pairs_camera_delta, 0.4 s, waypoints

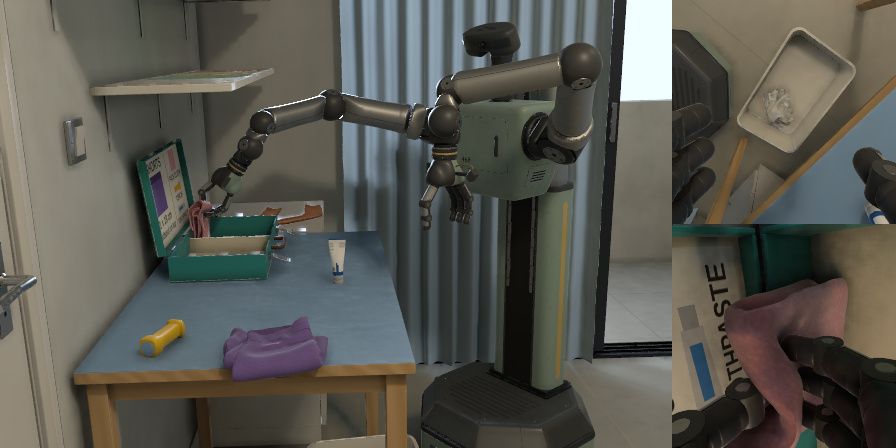R -389 -42 2125, -59 79 18, 81 57 15, 7, tips 0 -10 144, 23 7 145, 0 14 147, -23 7 145. L 257 -11 1682, 2 97 23, -80 16 -57, 89, tips 0 54 145, 23 -53 147, 0 -52 147, -23 -53 147. Base. Camera 1352, -3 -97 -24

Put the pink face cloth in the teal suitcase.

R: position x=+35 y=+43 z=+12 rotation rx=+0.2 ry=-0.3 rz=+2.0 grip=-7 thumb thumb_x=+0 thumb_y=+11 thumb_z=-5 index index_x=+0 index_y=-2 index_z=-1 middle middle_x=+0 middle_y=-10 middle_z=-3 ring ring_x=+0 ring_y=-3 ring_z=-1 | L: position x=+0 y=+0 z=+0 rotation rx=+0.1 ry=+0.0 rz=+0.1 grip=+1 thumb thumb_x=+0 thumb_y=+0 thumb_z=+0 index index_x=+0 index_y=+1 index_z=-1 middle middle_x=+0 middle_y=+0 middle_z=+0 ring ring_x=+0 ring_y=+0 ring_z=+0
